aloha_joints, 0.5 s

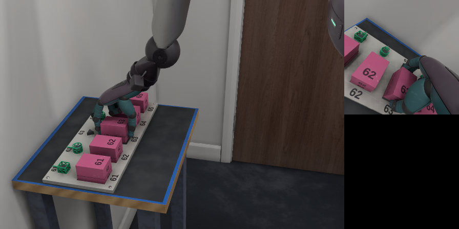R joints 7 78 4 90 -12 -25 6, 592 7 20, 1 9 -100, 100 1 1, 55, tips 15 11 124, 24 81 126, 6 81 125, -10 42 56, -22 41 51. Torso joints 888. Base. Camera 260 761 572, 21 -82 -53, -97 -24 -1
[0.127, 1.363, 0.073, 1.569, -0.201, -0.438, 0.099, 0.58, 0.015, 0.011, 0.124, 0.024, 0.081, 0.126, 0.006, 0.081, 0.125, -0.010, 0.042, 0.056, -0.022, 0.041, 0.051, 0.888, 0.000, 0.000, 0.000]

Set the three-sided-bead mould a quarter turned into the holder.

[0.057, 1.370, 0.018, 1.562, -0.119, -0.440, 0.079, 0.42, 0.016, 0.023, 0.123, 0.023, 0.075, 0.125, 0.006, 0.074, 0.124, -0.010, 0.042, 0.056, -0.021, 0.041, 0.052, 0.888, 0.000, 0.000, 0.000]
